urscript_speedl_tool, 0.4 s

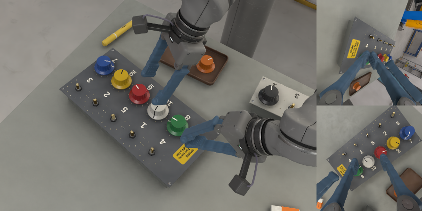R 14 663 450, -34 93 -12, -32 0 95, 60. L 86 695 340, -64 70 32, -62 -71 32, 0. Camera 815, 3 86 51, 100 -3 0

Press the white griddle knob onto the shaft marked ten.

speedl(in_tool([0.054, 0.042, -0.059, 0.00, 0.00, 0.00]), a=5) # right
rq_move(132) # right
speedl(in_tool([0.001, 0.029, -0.095, 0.00, 0.00, 0.00]), a=5) # left
rq_move(173) # left
